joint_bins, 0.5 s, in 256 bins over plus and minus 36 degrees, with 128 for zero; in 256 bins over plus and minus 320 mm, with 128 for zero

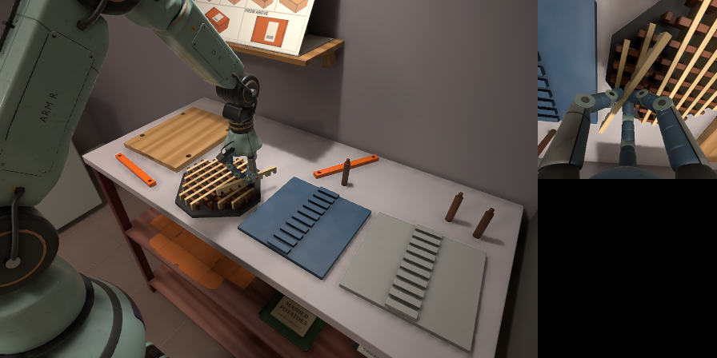R joints 0 29 105 0 39 -69, 478 -3 924, 0 0 -100, 37 93 0, 4, tips 0 -14 146, 6 5 146, -6 5 145. Torso joints 292. Camera -14 -470 1455, 61 48 -63, 60 -80 -3

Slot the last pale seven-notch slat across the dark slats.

112 121 145 124 118 101 1 128 128 128 128 128 128 128 128 128 128
